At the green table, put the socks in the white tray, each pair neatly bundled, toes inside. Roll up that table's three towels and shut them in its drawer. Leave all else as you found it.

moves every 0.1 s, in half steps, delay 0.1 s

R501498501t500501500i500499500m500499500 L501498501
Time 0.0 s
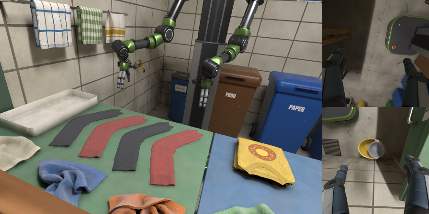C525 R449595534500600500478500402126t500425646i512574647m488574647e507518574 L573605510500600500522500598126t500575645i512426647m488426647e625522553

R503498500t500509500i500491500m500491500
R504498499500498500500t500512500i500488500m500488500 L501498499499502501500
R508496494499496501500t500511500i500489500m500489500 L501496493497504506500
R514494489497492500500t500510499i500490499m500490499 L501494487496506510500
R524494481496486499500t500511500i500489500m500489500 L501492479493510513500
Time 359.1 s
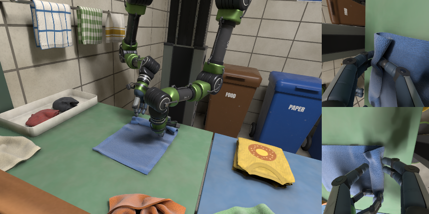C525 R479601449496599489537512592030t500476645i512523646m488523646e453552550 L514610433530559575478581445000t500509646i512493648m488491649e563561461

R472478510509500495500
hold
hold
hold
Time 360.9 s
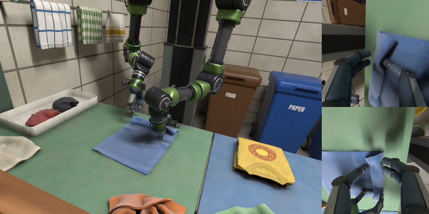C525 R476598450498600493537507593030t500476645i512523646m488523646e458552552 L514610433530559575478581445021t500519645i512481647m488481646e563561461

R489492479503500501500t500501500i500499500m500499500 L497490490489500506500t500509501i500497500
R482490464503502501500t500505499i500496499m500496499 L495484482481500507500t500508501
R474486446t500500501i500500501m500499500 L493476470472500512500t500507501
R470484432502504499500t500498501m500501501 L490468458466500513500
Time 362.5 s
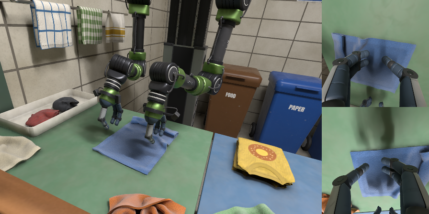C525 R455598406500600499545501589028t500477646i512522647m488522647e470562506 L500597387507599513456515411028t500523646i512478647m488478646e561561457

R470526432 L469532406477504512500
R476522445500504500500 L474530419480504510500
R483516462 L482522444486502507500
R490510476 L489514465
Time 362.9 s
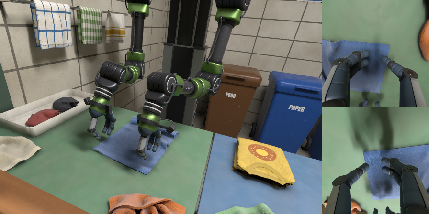C525 R450602396500600500547500588028t500477646i512522647m488522647e469561496 L495602372501600502454502411028t500523646i512478647m488478646e558559452

R494504489500502500500
L497502495
L500500500498500501500
hold
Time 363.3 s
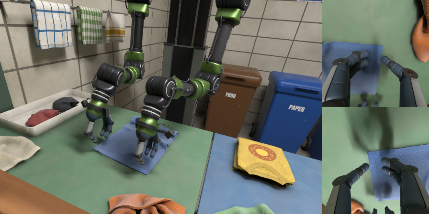C525 R449603394500600500548500588028t500477646i512522647m488522647e469561494 L494603370500600500454500411028t500523646i512478647m488478646e557559452

L501500502
hold
R501502502 L501504502
R502508504 L501510502
R502520504500498500500 L502518504
R502530504 L502528504
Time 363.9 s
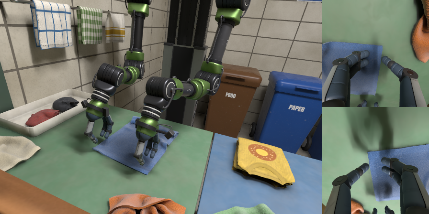C525 R449603394500600500548500588028t500477646i512522647m488522647e469561495 L494604370500600500454500411028t500523646i512478647m488478646e558559452

R501536506 L505536504
R501540506500498500500 L505540504
R501538506 L504538503
R500532504 L502532504
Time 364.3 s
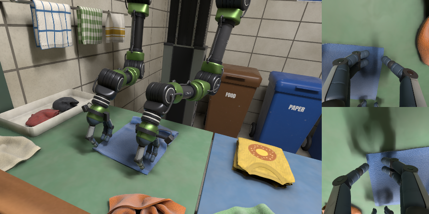C525 R449609395500600500547500588028t500477646i512522647m488522647e469561496 L495610370500600500454500411028t500523646i512478647m488478646e558559453

R500522504 L502522504
hold
L501504502
Lt500500499
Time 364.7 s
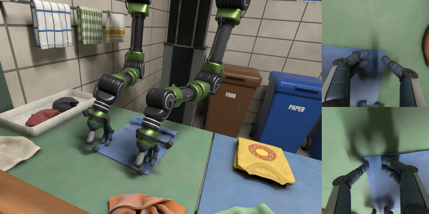C525 R449613395500600500547500588028t500477646i512522647m488522647e469561496 L495613371500600500454500411028t500523646i512478647m488478646e559560453

hold
Ri500501500 Lm500500501
Rt500504500i500496500m500496500 Lt500496500i500504500m500503501
Rt500505500i500495500m500495500 Li500505500m500504500
Rt500505500m500495500 Lm500505500
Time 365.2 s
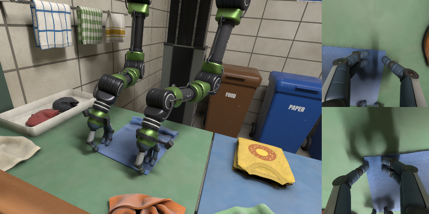C525 R449613395500600500547500588025t500478646i512520647m488520647e469561496 L495613371500600500454500411025t500522645i512480646m488479647e559559453

Rt500505500i500495500m500495500 Lt500496500i500505500m500505500
Rt500505500i500495500m500495500 Lt500496500i500505500m500505500
Rt500505500i500495500m500495500 Lt500496500m500505500
Rt500505500i500495500m500495500 Lt500496500i500505500m500505500
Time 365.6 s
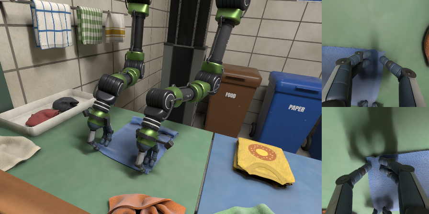C525 R449613395500600500547500588013t500484646i512514647m488515647e469561496 L495613371500600500454500411016t500517645i512485646m488484647e559559453

Rt500505500i500495500m500495500 Lt500495500i500505500m500505500
Rt500505500i500495500m500495500 Li500505500m500505500
Rt500505500i500495500m500495500 Lt500495500i500505500m500506500
Rt500506500i500495500m500495500 Lt500495500i500505500m500506500
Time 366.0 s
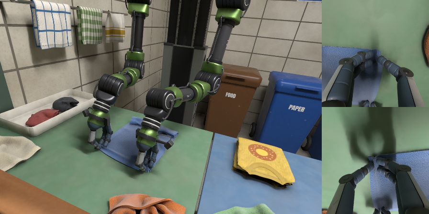C525 R449613395500600500547500588003t500489646i512510647m488510647e469561496 L495613371500600500454500411007t500513645i512490647m488488647e559559453

Rt500506500i500494500m500494500 Lt500495500i500505500m500506500
Rt500502499i500493499m500493499 Lt500495500i500505500m500506500
Ri500492499m500492499 Lt500494500i500506500m500507500
Rt500507497i500495498m500495498 Lt500499499i500507499m500508499
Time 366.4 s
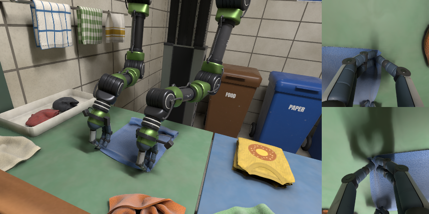C525 R449613395500600500547500588001t500490647i512508648m488507648e469561496 L495613371500600500454500411000t500510646i512493648m488492648e558559453

Rt500513495i500493496m500493496 Lt500495498i500505498m500506498
Rt500517493i500490495m500491495 Lt500490496i500508496m500509496
Rm500490495 Lt500485494i500510495m500511495
Lt500485493i500511495m500512494
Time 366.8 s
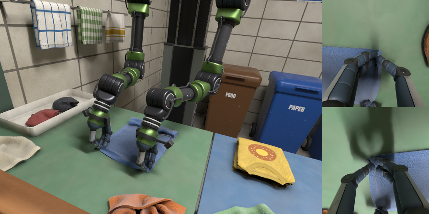C525 R449613395500600500547500588000t500491647i512507647m488507647e469561496 L495613371500600500454500411000t500510646i512495648m488494648e558559453

R501502502
Lt500486494
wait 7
R500498500498500501500 L503498501
R500490500 L503492501500498500500
R499472498496500502500 L503474501496498502500
R498450496493500504500 L503452501493496504500
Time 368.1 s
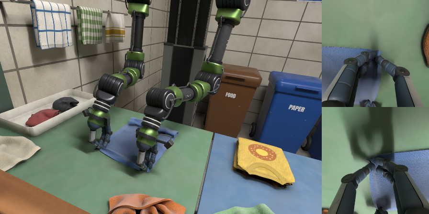C525 R449612395500600500547500588000t500491646i512507647m488507647e469561496 L495612370500600500454500411000t500508646i512495647m488498646e559560453

R496424493491500505500 L504424498491494505500m500506497
R494402488488500506500 L503402496489490506500
R493388481488500506500 L502388490488490506500
R492380475488500506500 L502380486487488505500
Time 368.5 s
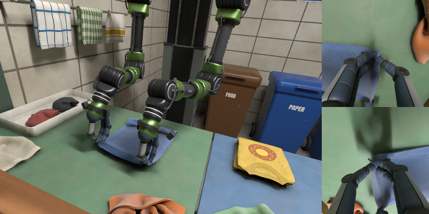C525 R448600393497600494547506588000t500492646i512507647m488507647e469561496 L495600370497600494457494410000t500508646i512495647m488499645e559560454

R493376470488500506500 L501378479487488505500
R493374465488500506500 L499376476488488504500
R494376467488500506500 L498376474487488505500
R492374468488500506500 L499374476487490505500
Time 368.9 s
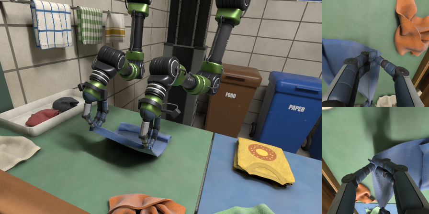C525 R447580388494599487546514587000t500492646i512507647m488507647e468560489 L495581366495599487464486408000t500507646i512495647m488499645e556559451

R493374470488500506500 L499374476487490505500
R492374472488500508500 L498374479487492505500
R494374476488500508500 L499374480487492505500
R495374478488500506500 L497374481487492505500
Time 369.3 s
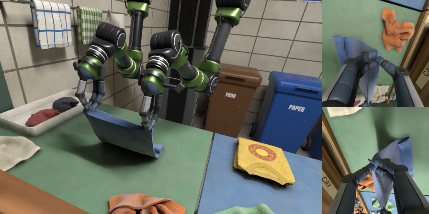C525 R446560382490598481546522586000t500492646i512506647m488507647e467557479 L494561362493598479469478408000t500507646i512495647m488499645e551556444

R495372478488500506500 L498372483486492503500
R496372479488502506500 L498372483486494503500
R496376479486502507500 L498376483486494503500
R496382484488502506500 L499382485486494503500
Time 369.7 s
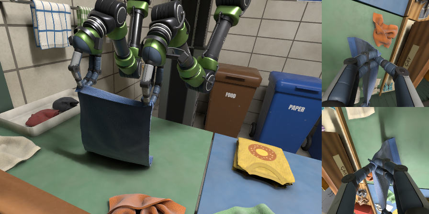C525 R445540378486596474545529584000t500492646i512506647m488507647e467552468 L494540358492595471473470408000t500507646i512495647m488499645e543551437

R497398486488502506500 L498398488488496504500
R497416490491502505500 L500416491490496503500
R499442494 L500442496492498502500
R499462498496502502500 L501464497
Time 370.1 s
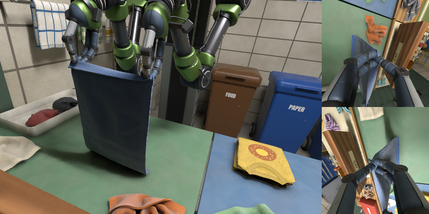C525 R444524376483593468545536582000t500492646i512506647m488507647e466547459 L493524356491593465476464410000t500507646i512495647m488499645e538546431

L500480500
R499492503499500503500
hold
hold
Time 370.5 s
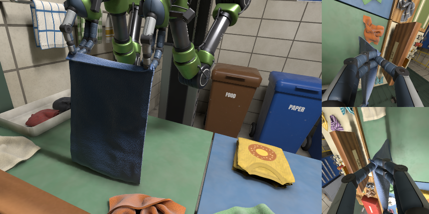C525 R444521375482593467545537581000t500492646i512506647m488507647e466546458 L493521356490593464476462410000t500507646i512495647m488499645e537545430

R501498502
hold
hold
hold
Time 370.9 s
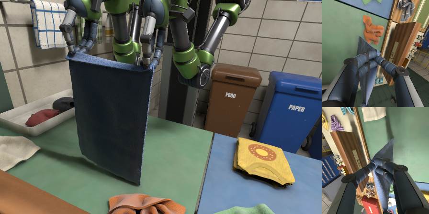C525 R444521375482593467544537581000t500492646i512506647m488507647e466546458 L493521356490593464476462410000t500507646i512495647m488499645e537545430

R501500506 L505502504
R503504510 L507504510
R505510522502500499500 L512510519502500499500
R509518536 L517518532
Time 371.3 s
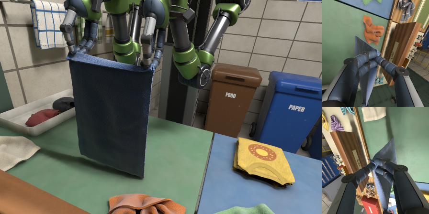C525 R444521376482593467544537581000t500492646i512506647m488507647e467546459 L493521356490593464476463410000t500507646i512495647m488499645e537546431

R516530553505500497500 L523532549506500499500
R523544567507500496500 L529544566508500498500
R529558582509500495500 L537558580510500497500
R534570593511498494500 L540568590512502496500
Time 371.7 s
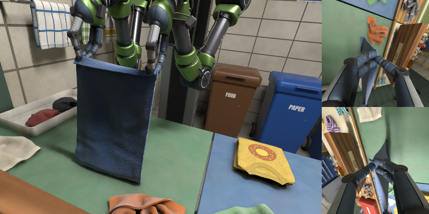C525 R447527384483594470545534583000t500492646i512506647m488507647e468551467 L497527364491594467476465409000t500507646i512495647m488499645e542551438

R537578598512496494500 L541578596513504495500
R538582600514494493500 L542584598515504494500
R538588600514494493500 L542588600515506494500
R538590600514494493500 L542592598515506494500
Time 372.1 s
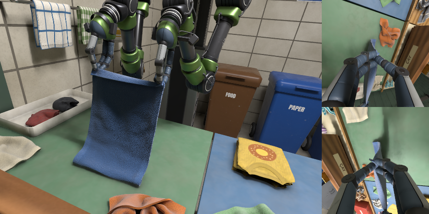C525 R453539399487596476544527586000t500492646i512506647m488507647e470558484 L503539379492596473473472408000t500507646i512495647m488499645e552558450

R537592598514494493500 L541592596515506494500
R536592596514494493500 L540594594515506494500
R535596594514492493500 L539596593513508495500
R536598592513492495500 L538598591513508495500
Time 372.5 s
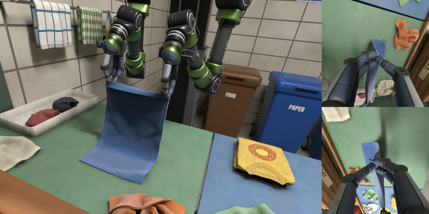C525 R459554414492598483542519589000t500492646i512506647m488507647e471562504 L509554394494598481470480407000t500507646i512495647m488499645e566562465

R533600591513492495500 L537600589513508495500
R535600590513494495500 L537602589513508495500
R534602588512494494500 L537602589515506494500
R534602588512496494500 L536604587515504494500
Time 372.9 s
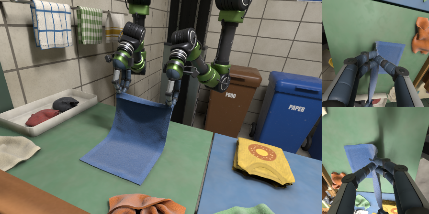C525 R465570428495599489539512592000t500492646i512507647m488507647e470561526 L514570408496599489465488407000t500507646i512495647m488499645e583562478

R534604588512496494500 L536604587515504494500
R532604587513498495500 L536604587513502495500
R532604587515498494500 L535604585513500495500
R532602583515500494500 L534602584513500495500
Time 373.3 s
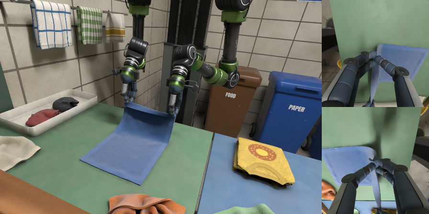C525 R470586442498600496537504593000t500492646i512507648m488507647e466557543 L520587422499600496463496407000t500507646i512495647m488499645e597558486

R529594577512500494500 L532596576513500495500
R527586569511500494500 L530586568512500496500
R520570557509500495500 L524570555510500497500
R517556545508500498500 L520556544507500496500
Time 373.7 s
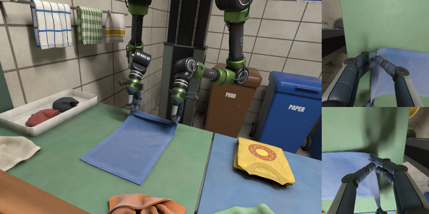C525 R475601454501600503537496593000t500492646i512507648m488507647e461552553 L525602434501600503463503407000t500507646i512495647m488499645e607554488

R511538530 L513538529505500497500
R507524519 L509524518
R503512510502500499500 L506512511
L503506505502500499500
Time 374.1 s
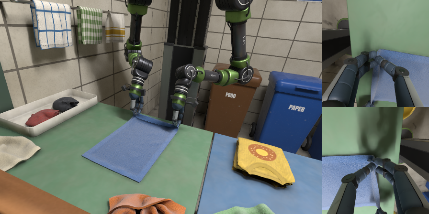C525 R477607458502600506537494593000t500492646i512507648m488507647e459551554 L527608438502600506463506407000t500507646i512495647m488499645e610553488

hold
hold
hold
R503506505t500511495i500492496m500492496 L503506505t500490495i500509496m500504498
R506510511t500501497i500501498m500501498 L503510510t500500498i500499498m500494500
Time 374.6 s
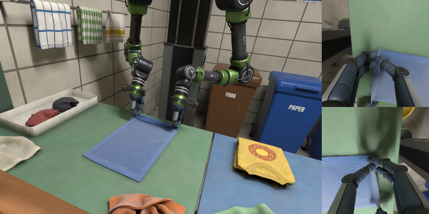C525 R477608459503600506537493593000t500492646i512507648m488507647e459551555 L527608439502600506463507407000t500507646i512495647m488499645e610553487

R507514514t500489499i500511499m500511499 L503514514t500511499i500488499m500483501
R507514514t500485500i500514500m500514500 L503514514t500515500i500484499m500481501
R507510510t500485500i500514500m500514500 L502510512t500516501i500485500m500482501
Rt500492500i500508500m500508500 Lt500508500i500492500m500491500
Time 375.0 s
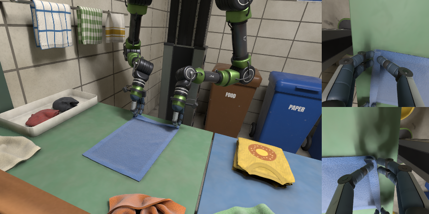C525 R478610461502600506537493593018t500482645i512517647m488517647e456550555 L527610441503600506463507407017t500518645i512483646m488484646e612553486

Rt500498500i500503500m500503500 Lt500503500
hold
R500500500
hold
L500500500
hold
R499500498
hold
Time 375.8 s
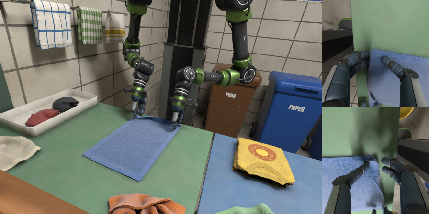C525 R478610461503600506537493593028t500477645i512522647m488522647e456550555 L527611441503600506463507407028t500523645i512478646m488478646e612553486

hold
hold
R500496500 L500494500
R499488498 L499488498498500501500
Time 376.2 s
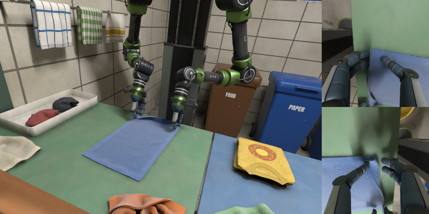C525 R478610461503600506537493593028t500477645i512522647m488522647e456550555 L527610441503600506463507407028t500523645i512478646m488478646e612553486

R498470496498500501500 L498472496
R495454491496500502500 L495456491496500502500
R491444482495500503500 L493444481495500503500
R486442469495500503500 L487442471495500503500
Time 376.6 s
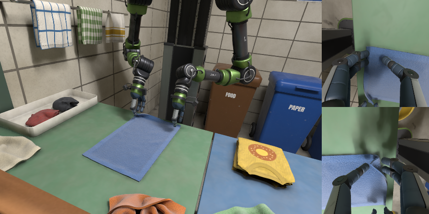C525 R477604459502600505537495593028t500477645i512522647m488522647e457551555 L527605440502600505463505407028t500523645i512478646m488478646e612553486

R477450451495502503500 L477450451494500501500
R469460431495502503500 L467458432494502501500
R458468409496504502500 L459468411
R449474393496504502500 L452472394496504502500
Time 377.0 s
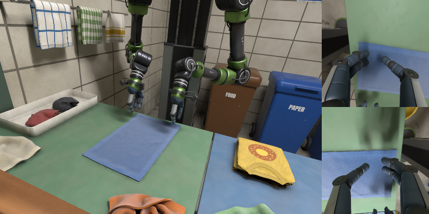C525 R473597450501600502538498592027t500477645i512522647m488522647e464555548 L522597430501600502463502407028t500523645i512478646m488478646e602556487

R444478383496506502500 L447478384
R441482377 L443482376496504502500
R441486377498504501500 L443488376
R444490383498504501500 L444492378498504501500
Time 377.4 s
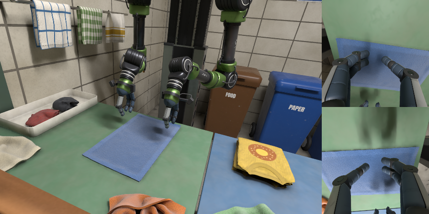C525 R464594430500600501540499591027t500477645i512522647m488522647e471561529 L513594411500600501461501408028t500523645i512478646m488478646e584561480

R448496390498504501500 L447496384498504501500
R451502397498504501500 L449500389
R453508400498504501500 L450506395498504501500
R455512404 L449512398
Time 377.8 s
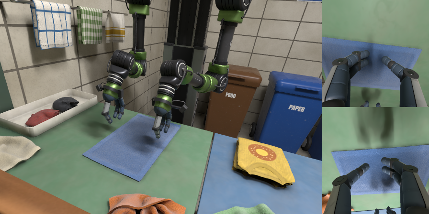C525 R456594412500600501542499591027t500477645i512522647m488522647e471562511 L504595392500600501459501409028t500523645i512478646m488478646e570562467

R456518406 L451518397498504501500
R457524408498502501500 L451524397
R458528414 L453528400498504501500
R461530421498502501500 L457530408
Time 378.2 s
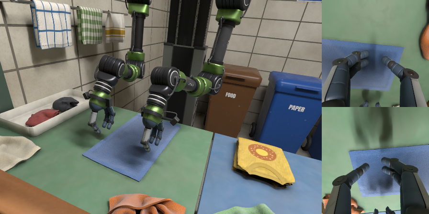C525 R448598397500600501543499590027t500477645i512522647m488522647e468561496 L496598376500600501457501410028t500523645i512478646m488478646e560560455

R468528433498502501500 L462528423
R475524448 L471524439498502501500
R484516465 L482516460
R490510480 L490508476
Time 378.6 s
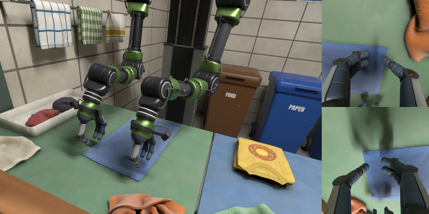C525 R444603387500600500544500590027t500477645i512522647m488522647e467559487 L491603364500600500456500410028t500523645i512478646m488478646e553557446

L494502489
hold
hold
hold
L501500502
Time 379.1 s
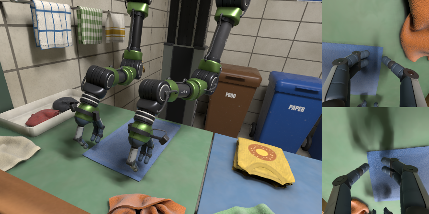C525 R443603386500600500544500590027t500477645i512522647m488522647e466559486 L490603363500600500456500410028t500523645i512478646m488478646e552556445

hold
hold
R502496504
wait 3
R501506502 L500504504
R500512504 L499512507
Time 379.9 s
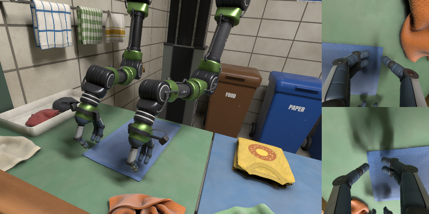C525 R443603386500600500544500590027t500477645i512522647m488522647e466559487 L490604363500600500456500410028t500523645i512478646m488478646e553556445

R501524506 L500524509
R501530506 L501530511
R501536506 L500536509
R500538504 L501536506
